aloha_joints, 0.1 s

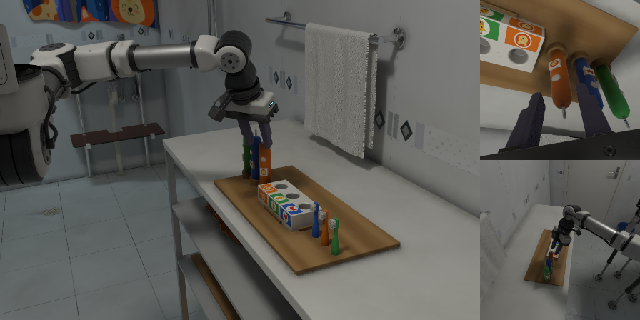R joints -57 97 84 114 102 85 110, 770 18 145, 37 8 -93, -22 97 0, 36. Torso joints 641. Camera 16 -715 507, 64 68 -36, 71 -70 -4
[-0.999, 1.687, 1.460, 1.982, 1.780, 1.491, 1.919, 0.33, 0.641]

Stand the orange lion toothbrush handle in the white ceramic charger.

[-0.982, 1.654, 1.515, 1.940, 1.831, 1.448, 1.941, 0.33, 0.641]
